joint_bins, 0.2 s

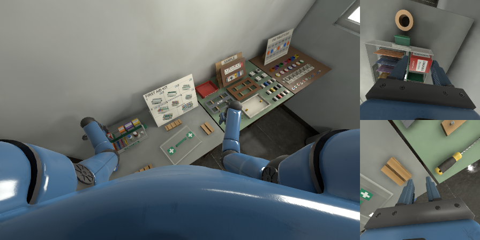R joints 17 11 85 0 -95 161, 492 -340 121, 2 0 -100, 4 -100 0, 32. L joints 42 20 63 0 -83 -101, 430 536 72, 0 1 -100, 85 52 0, 60. Torso joints 831. Base. Camera 95 -2 938, 47 -1 -88, -3 -100 0

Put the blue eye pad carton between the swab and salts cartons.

128 128 128 128 128 128 87 129 123 150 129 110 130 162 128 128 128 128
